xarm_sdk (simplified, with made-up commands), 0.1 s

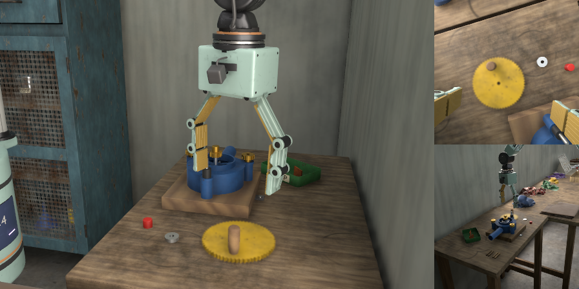R 752 -57 129, -1 1 -100, -91 42 2, 156. Base. Camera 877 -734 407, -22 93 -30, 97 23 1
arm.set_servo_cartesian([752.0, -57.3, 129.2, 178.9, 0.3, -115.0])
arm.set_gripper_position(752)
base.move(0.0, 0.0, 0.0)

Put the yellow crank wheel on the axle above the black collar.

arm.set_servo_cartesian([764.2, -73.0, 89.4, 180.0, 0.0, -115.0])
base.move(0.2, 0.0, 0.0)
